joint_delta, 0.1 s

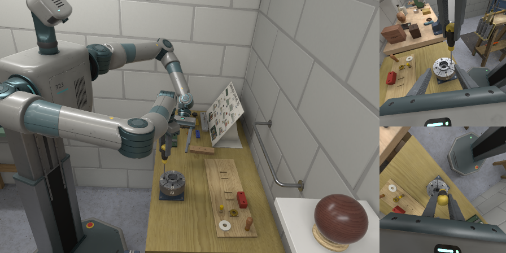R joints 87 -6 -98 98 -94 83 -138, 447 169 253, 0 0 -100, -89 46 0, 31. L joints 75 77 -110 115 -45 29 -84, 467 277 197, 17 -77 -61, -98 -22 0, 75. Torso joints 916. Camera 843 -751 1043, -25 80 -54, 93 35 8

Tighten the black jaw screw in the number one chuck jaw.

R490498506496493509832490 L500500500500500501500500
